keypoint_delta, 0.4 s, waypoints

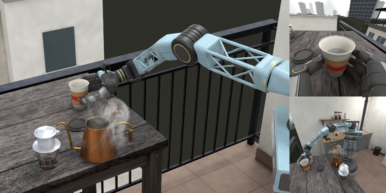R -259 1009 1817, -87 29 -39, -41 0 91, 63, tips 0 -48 176, 30 40 178, 0 38 178, -30 35 178. Camera 2062, 1 49 87, 100 -2 0

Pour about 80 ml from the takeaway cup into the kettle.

R500491500494501515506501486t500508499i500494499m500494499r500497499
